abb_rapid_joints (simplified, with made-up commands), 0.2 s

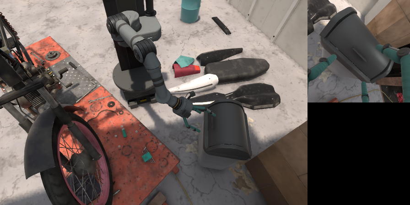R joints 30 -47 80 69 -61 -44 138, 727 263 277, 37 72 -58, 26 52 81, 128. Torso joints 439. Base. Camera 1110 -113 1143, -56 13 -82, 27 96 -4
MoveAbsJ [29.7,-46.5,80.3,68.6,-61.1,-43.9,138.2], v10, fine, tool0;
g_MoveTo 128.0;
Set_torso [439.2];
Set_base [0.0,0.0,0.0];

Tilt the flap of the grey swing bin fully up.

g_MoveTo 121.0;
Set_base [-0.2,0.0,0.0];
